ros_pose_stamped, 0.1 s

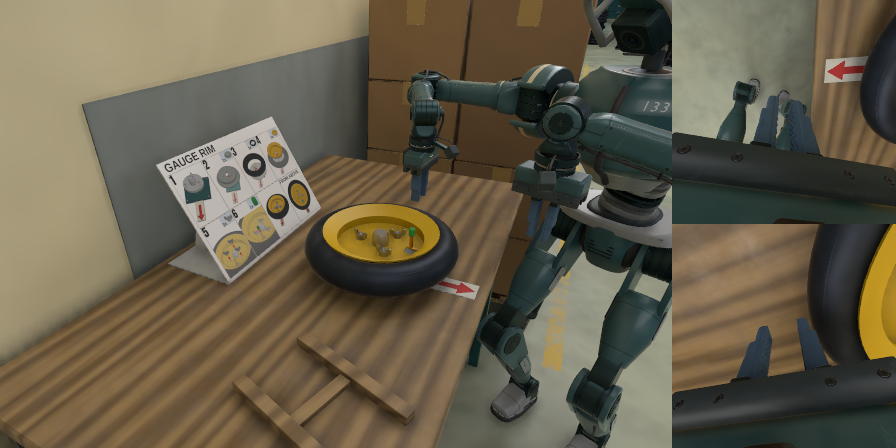R 366 -321 111, 1 0 -100, 94 33 1, 30. L 441 41 184, 0 -1 -100, 15 -99 1, 14. Base. Camera 1141 376 584, -52 -71 -48, -80 60 -2
right_pose: {position: {x: 0.3658, y: -0.3214, z: 0.1113}, orientation: {x: 0.579, y: 0.816, z: 0.001, w: 0.004}}
right_gripper: {position: 0.0304}
left_pose: {position: {x: 0.4405, y: 0.0413, z: 0.1842}, orientation: {x: 0.997, y: 0.073, z: -0.002, w: 0.006}}
left_gripper: {position: 0.0139}
base: {forward: 0.0000, left: 0.0000, turn_left: 0.000}

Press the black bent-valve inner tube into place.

right_pose: {position: {x: 0.3658, y: -0.3214, z: 0.1569}, orientation: {x: 0.578, y: 0.816, z: 0.000, w: 0.003}}
left_pose: {position: {x: 0.4406, y: 0.0414, z: 0.1841}, orientation: {x: 0.997, y: 0.073, z: -0.002, w: 0.006}}
